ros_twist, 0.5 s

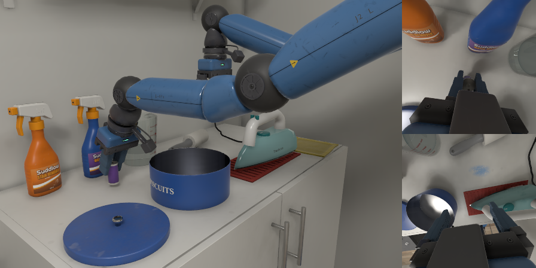R 677 10 1054, 0 0 -100, 0 -100 0, 94. L 801 285 913, 45 0 -89, 0 -100 0, 27. Camera 104 740 1217, 63 -73 -26, -76 -65 -1

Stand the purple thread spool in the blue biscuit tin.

right_twist: {linear: {x: 0.000, y: 0.000, z: 0.000}, angular: {x: 0.00, y: 0.00, z: 0.00}}
right_gripper: {position: 0.094}
left_twist: {linear: {x: -0.042, y: -0.025, z: 0.160}, angular: {x: 0.00, y: 0.00, z: 0.00}}
left_gripper: {position: 0.019}
